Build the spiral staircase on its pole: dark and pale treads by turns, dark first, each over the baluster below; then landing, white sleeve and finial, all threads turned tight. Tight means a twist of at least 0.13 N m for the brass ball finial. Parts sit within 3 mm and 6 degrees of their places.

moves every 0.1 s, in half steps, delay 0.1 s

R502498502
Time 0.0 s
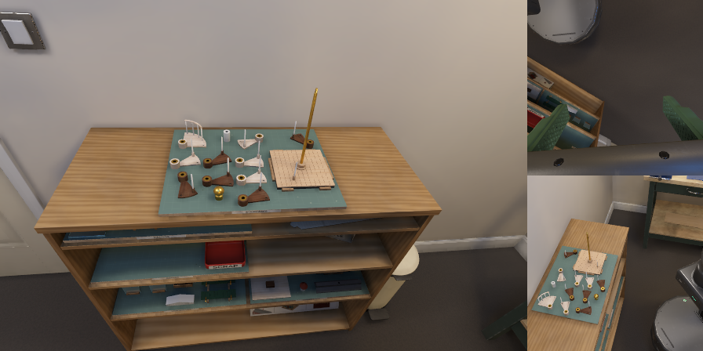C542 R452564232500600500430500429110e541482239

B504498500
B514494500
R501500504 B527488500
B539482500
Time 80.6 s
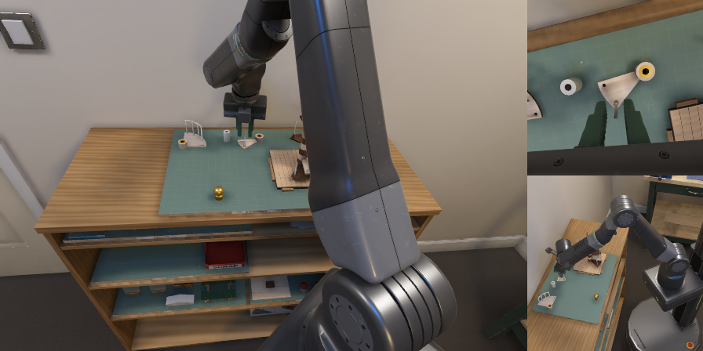C542 R498625430501598520600500497020e514505352

R501518496
hold
R500498498
hold
R500498498500500500480
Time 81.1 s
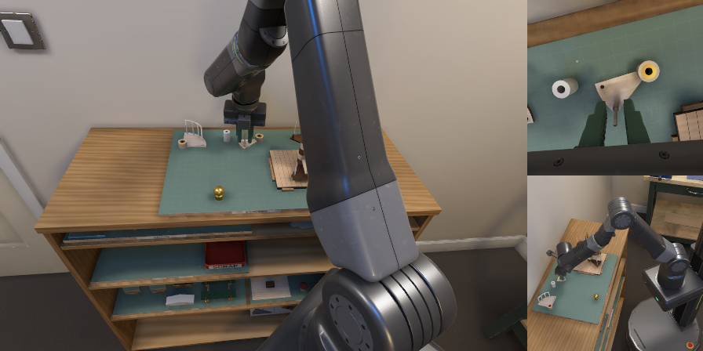C542 R498627430501598520600500496020e513506353

hold
hold
hold
hold
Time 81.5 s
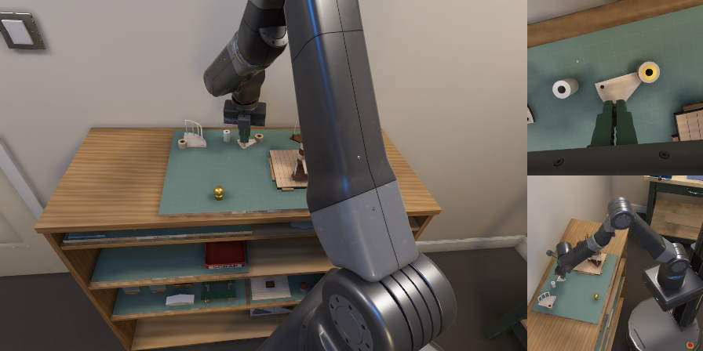C542 R498627430501598520600500496003e513506353

hold
R504468497500504500500
R508434497500508500500
R517408493502520500500
R527400491500536500500
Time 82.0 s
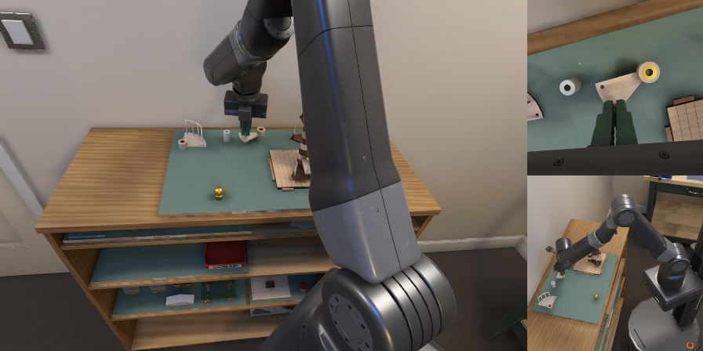C542 R499616430502598521599500489003e516501348

R535402490500548500500
R536408487500556498500
R534414486500560498500
R530416487500562500500
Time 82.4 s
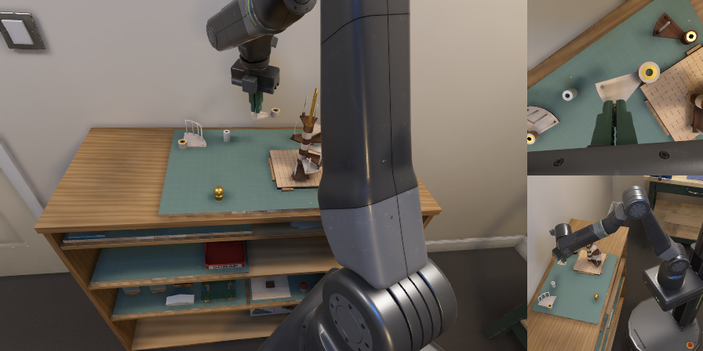C542 R506598428509598519590500456003e521495341

R526418487500562500500
R522416486500562498500
R524418486500562498500
R526418487500564500500
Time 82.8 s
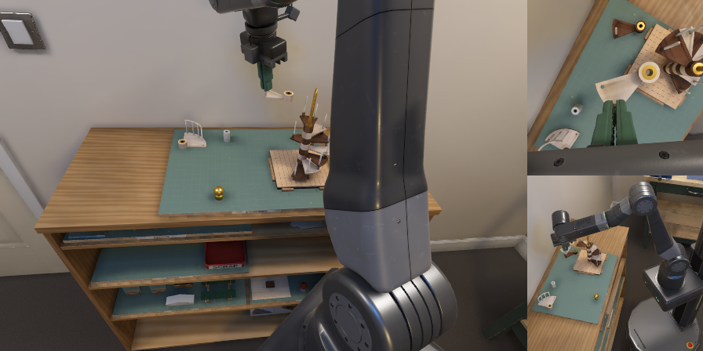C542 R512578425517598512556500417003e525491334

R534424486500564500500
R538430485500562500500
R540446485500560500500
R540464485500554500500
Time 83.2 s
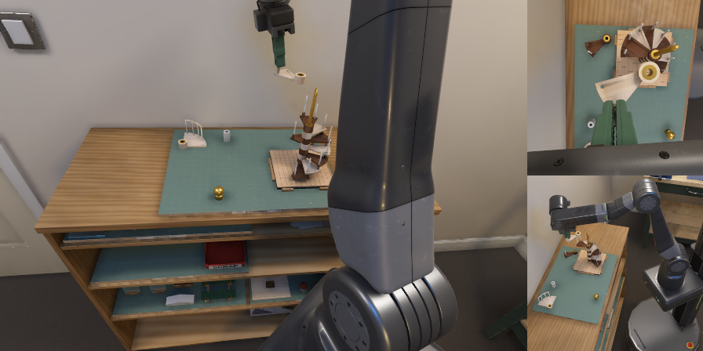C542 R519564422520598503513500401003e528489332

R534484486498544500500
R526496487498534500500
R515500491500518498500
hold
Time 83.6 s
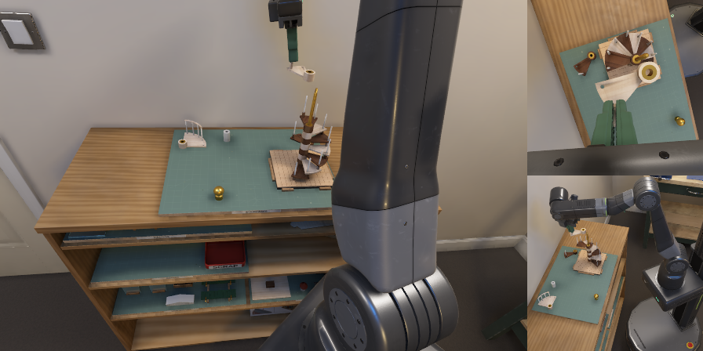C542 R525562420520598497487500401003e530489333

hold
hold
R509500494
R519500493
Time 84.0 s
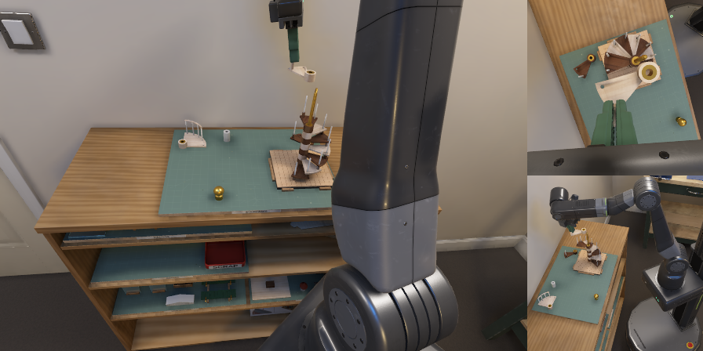C542 R525562420520598497487500401003e530489333

R521502492
R517504491
R513506492
R509508494
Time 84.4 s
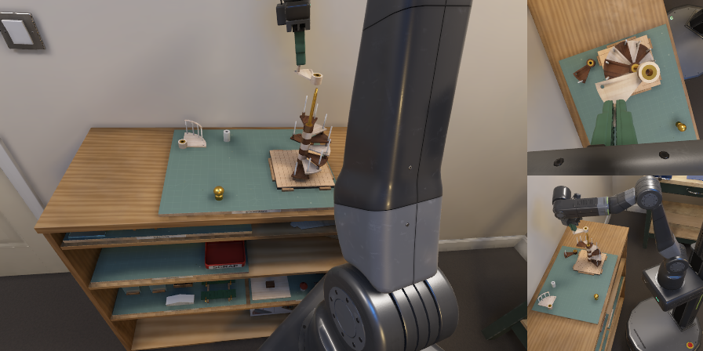C542 R529563419520598497487500401003e532489331

R504512497
R502514498
R499514496
R499514496
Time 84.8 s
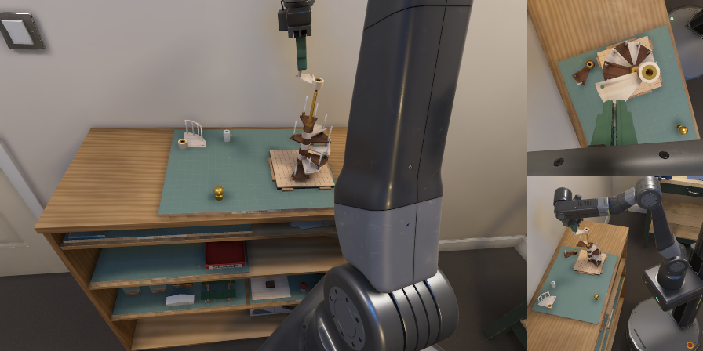C542 R530566419520598497487500401003e532489331

R500516498
R502520498
R502526498
R500532498
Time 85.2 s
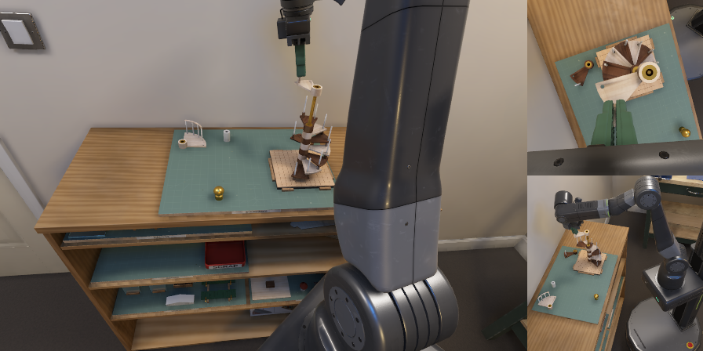C542 R530570419520598497487500401003e532489332

R499532496
R499528496
R499522496
R500518498
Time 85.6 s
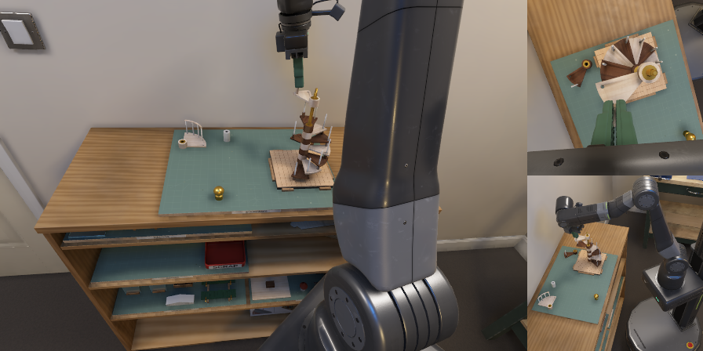C542 R530577419520598497488500401003e531490334

R500520498
R500526498
R502532498
R502534498
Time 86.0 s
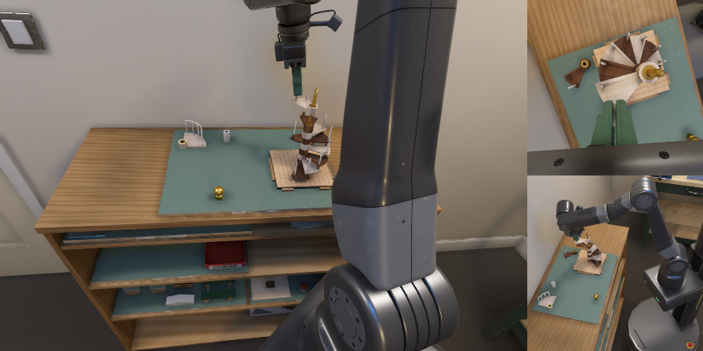C542 R530584419520598497487500401003e530491336

R500530498
R500524498
R499516496
R500510498
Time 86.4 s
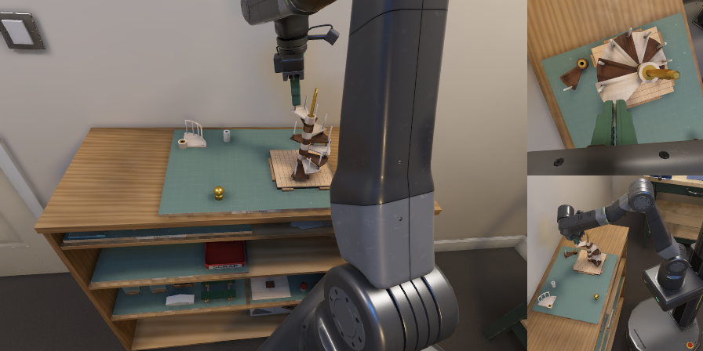C542 R530589419520598497487500401003e530492338

R500504498
hold
hold
R500500498500502502517
hold
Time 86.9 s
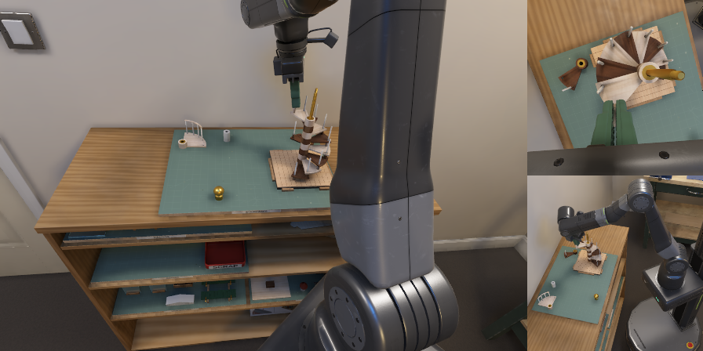C542 R530590419520598497487500401003e529492339

hold
hold
hold
R501498496
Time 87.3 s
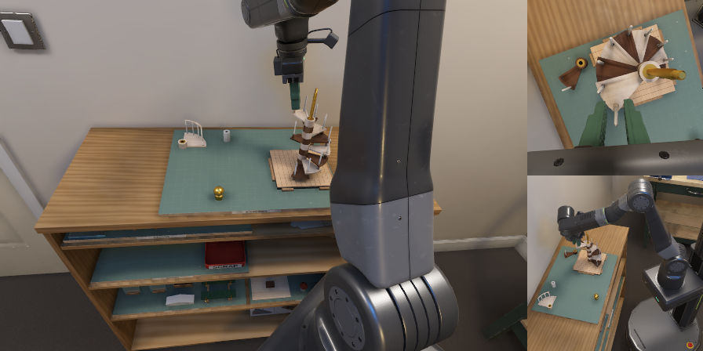C542 R530590419520598497487499401020e529492339

hold
hold
hold
R488470500
R476440502500498500500
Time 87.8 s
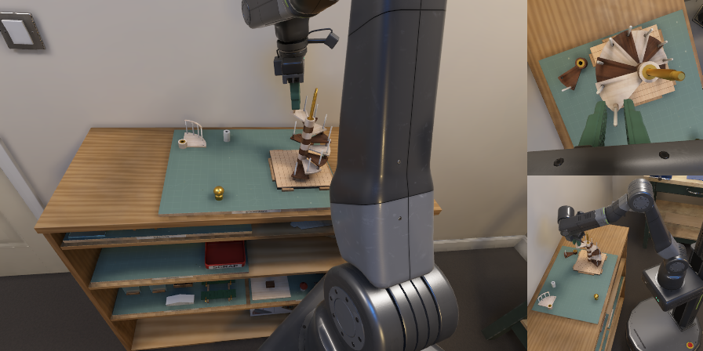C542 R529588419520598497487499401020e529492338

R468426504502496500500
R471430507502494500500
R485452521500488500500
R502480536500480500500
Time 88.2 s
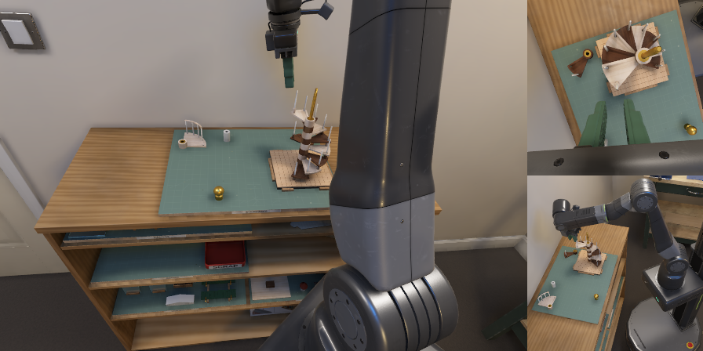C542 R524574422520598499492500400020e528491336

R518510556500474498500
R528532568500472500500
R539560570500480500500
R543582561500490500500
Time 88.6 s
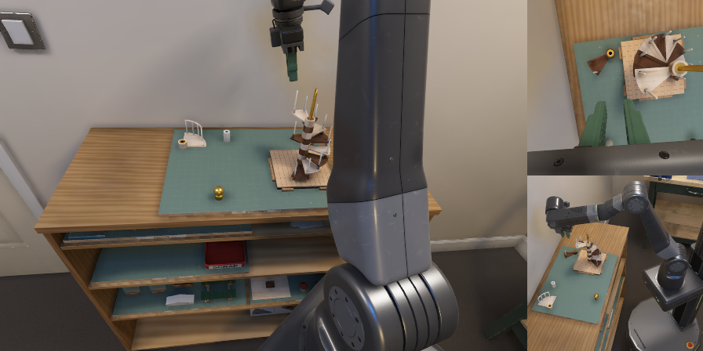C542 R528579434520598501509500400020e528495343

R539600546500498500500
R532606531502502500500
R523602516
R514594508502498500500
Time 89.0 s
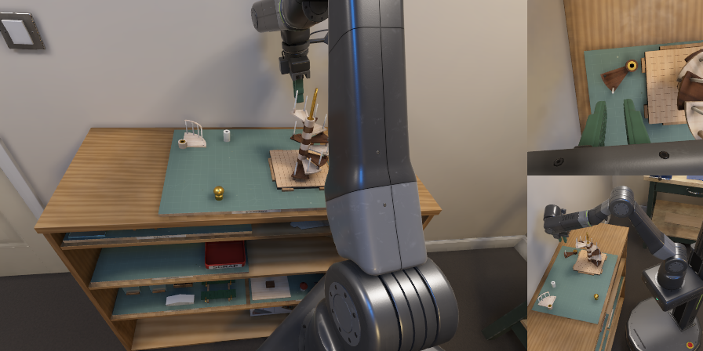C542 R536603444520598501510499401020e529506360

R505578503502496500500
R502566498
R499560496500498500500
R499556496
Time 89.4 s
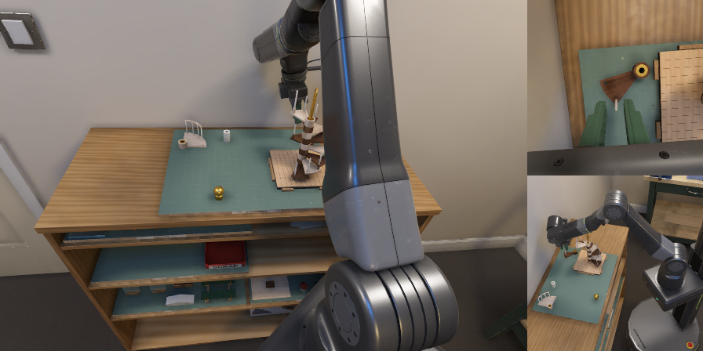C542 R537619444520598502512500401020e528512366

R500546498
R500532498
R502518498
hold
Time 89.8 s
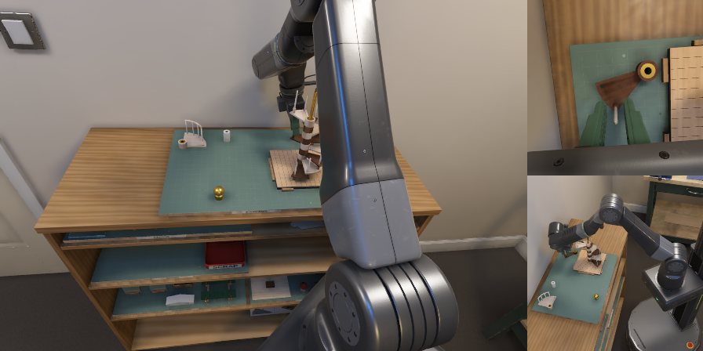C542 R537627445520598502513499401020e527515369

hold
R499496496
hold
hold
hold
R499498496
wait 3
R500498498502500500480
hold
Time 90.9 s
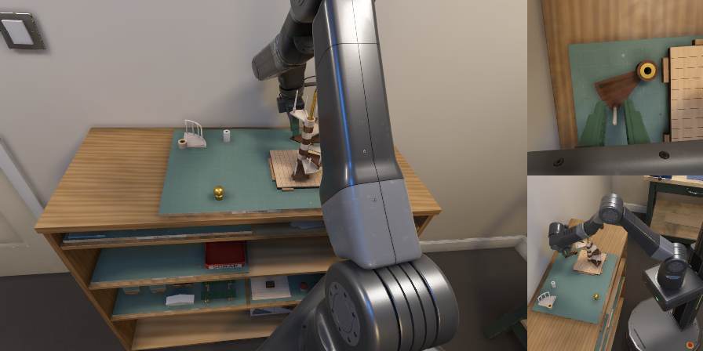C542 R537627444520598502513500401020e527515369

R500498498500500500500
hold
hold
hold
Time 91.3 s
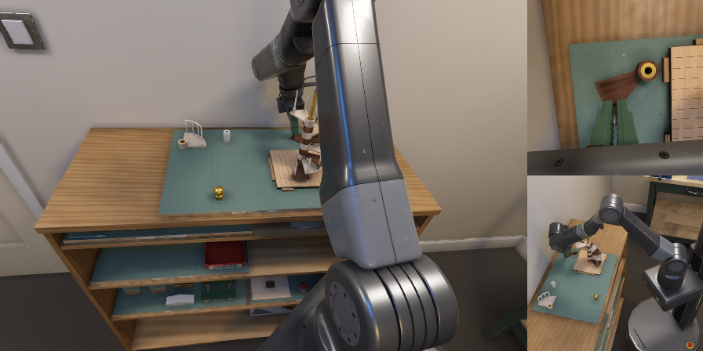C542 R537627444521598502513500401003e527515369

hold
hold
R483474495
R462454490500502500500
R429450486
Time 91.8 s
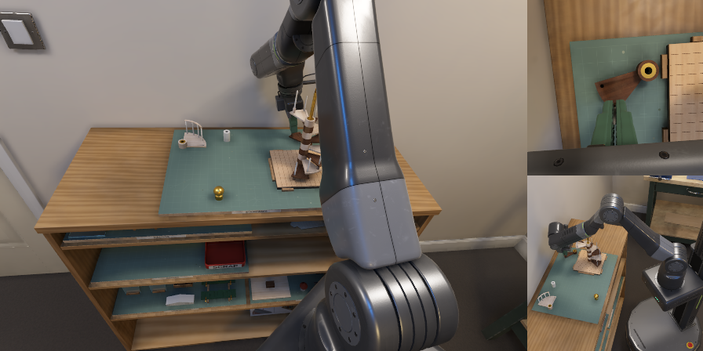C542 R533622444520598503512500401003e525513366

R402462483500502500500
R383470480500502500500
R378476479500502500500
R378478477500502500500
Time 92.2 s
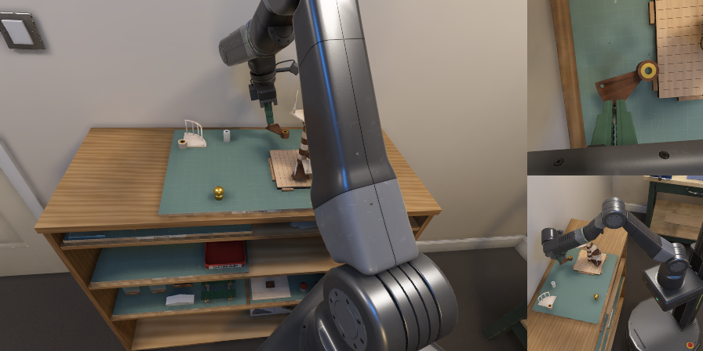C542 R510616440521598502511500401003e515512361

R379476473
R387466469
R401456469500498502500
R433438467500494502500
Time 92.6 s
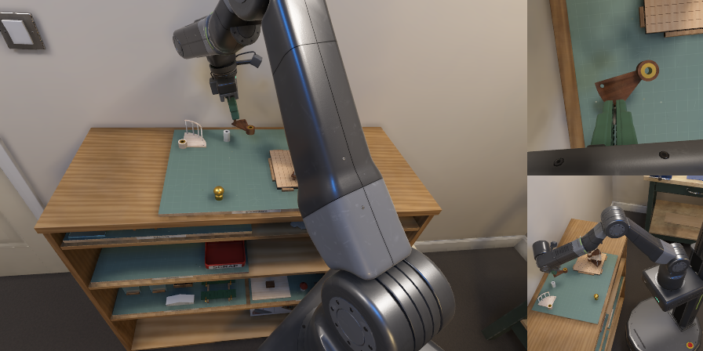C542 R485609435521598502511500401003e504512356

R468420467500492500500
R509404468500490500500
R540396471498488500500
R567398474498488500500
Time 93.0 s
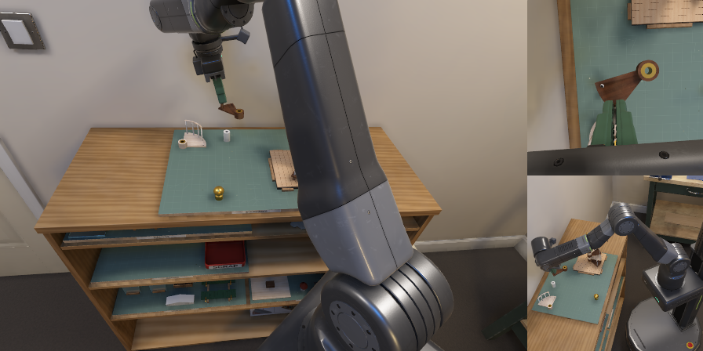C542 R483593429520598504517500401003e506506349

R579406478500488500500
R590414482500488500500
R597420485500490500500
R605430486500492498500
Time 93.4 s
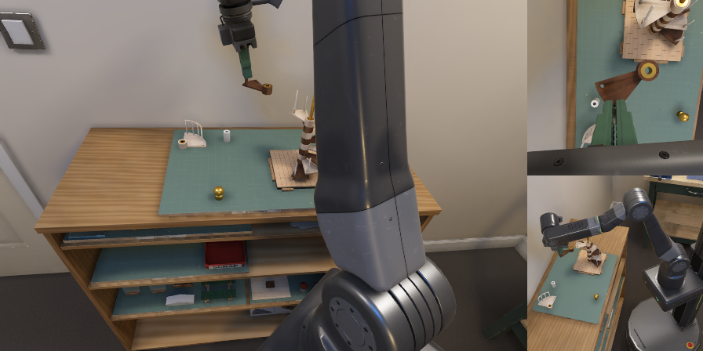C542 R501573425519598505526500403003e518495338

R607440487500492498500
R601454488500494498500
R587468487500494500500
R559488477500490500500
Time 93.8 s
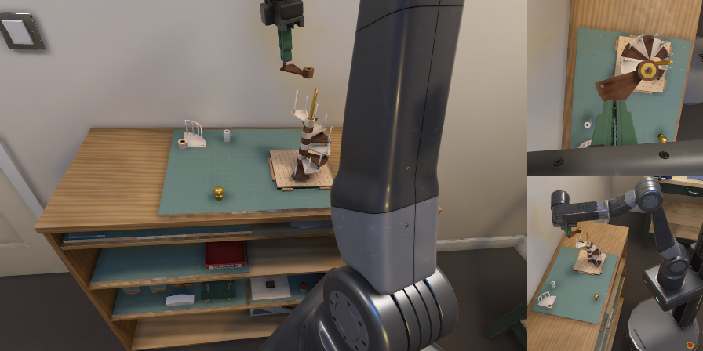C542 R525561422519598506531500405003e531488329

R534502472500490498500
R513504479500494498500
R503500491
hold
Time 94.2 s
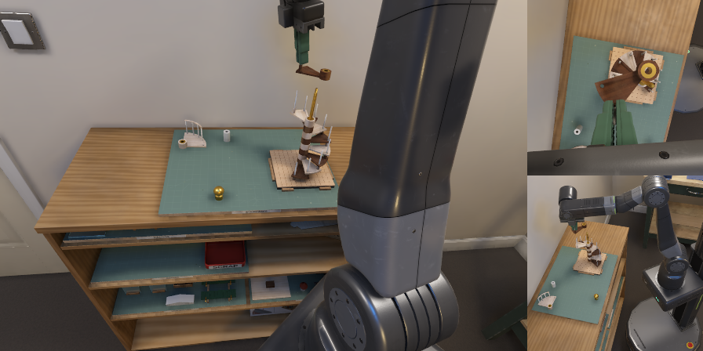C542 R529562418519598507536500407003e533486325

hold
hold
R492498487
R484500478502498500500
R481502475
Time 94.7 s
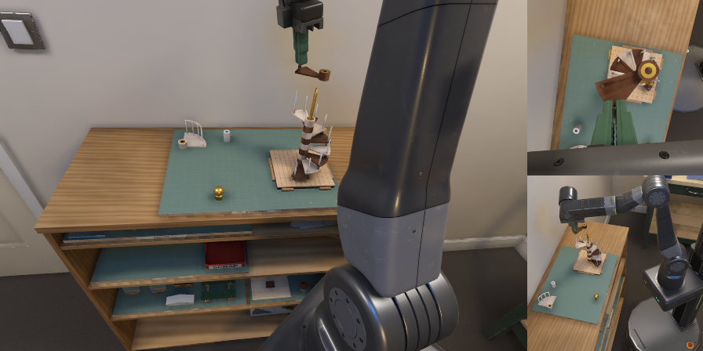C542 R528562417519598507536500407003e533486325

R484504478
R487506484
R492510489
R497512494
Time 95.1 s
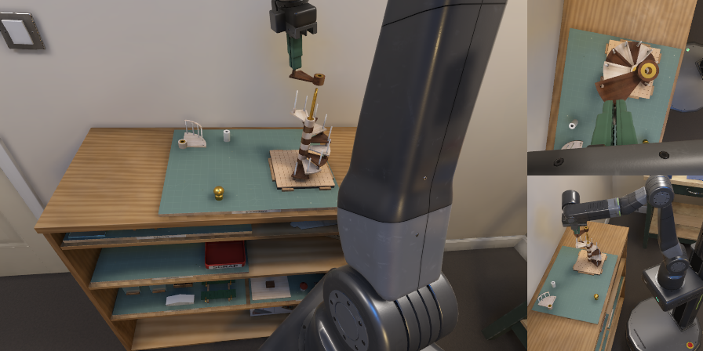C542 R525563413519598508537500407003e533485321

R499512496
R502514498
R502514498
R500516498
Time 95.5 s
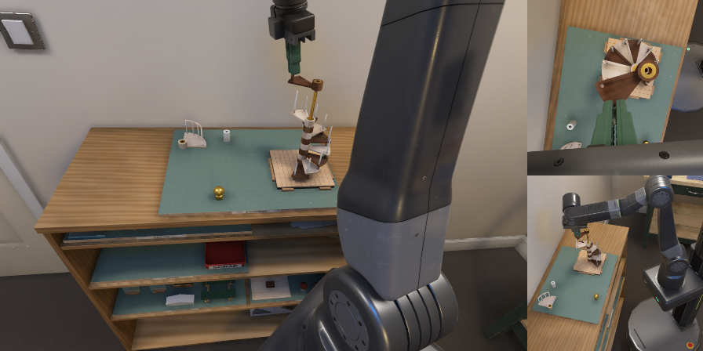C542 R525567413519598508537500407003e533485322

R499518496
R500522498
R500524498
R500522498
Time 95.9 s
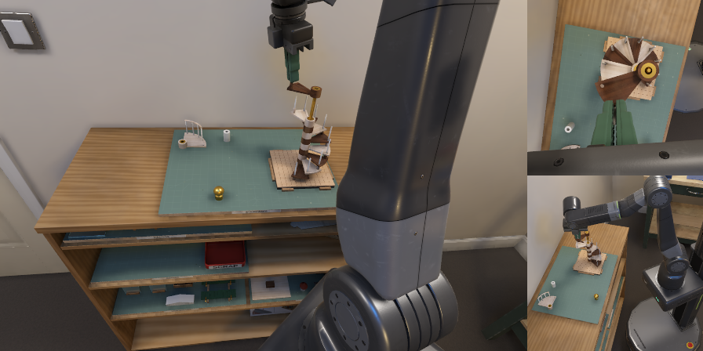C542 R525571413519598508537500407003e532485323

R500518498
R500522498
R500526498
R500532498
